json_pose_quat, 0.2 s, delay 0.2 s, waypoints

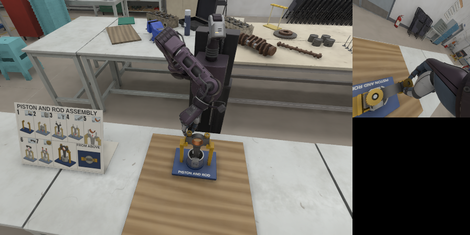R 488 1 230, 1 0 -100, 75 -66 0, 11, tips 11 22 105, 13 56 106, 5 36 54, -8 34 49, -18 34 44. Base. Camera 998 111 789, -70 -23 -68, -30 95 0
{"arm": {"position": [0.488, 0.001, 0.230], "rotation": [0.000, -0.912, -0.410, -0.004], "gripper": 0.011, "thumb": [0.011, 0.022, 0.105], "index": [0.013, 0.056, 0.106], "middle": [0.005, 0.036, 0.054], "ring": [-0.008, 0.034, 0.049], "little": [-0.018, 0.034, 0.044]}, "base": [0.000, 0.000, 0.000]}

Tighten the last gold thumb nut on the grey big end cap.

{"arm": {"position": [0.488, 0.002, 0.230], "rotation": [0.001, -0.912, -0.411, -0.002], "gripper": 0.016, "thumb": [0.012, 0.019, 0.105], "index": [0.014, 0.058, 0.105], "middle": [0.005, 0.036, 0.056], "ring": [-0.008, 0.034, 0.051], "little": [-0.018, 0.034, 0.045]}}
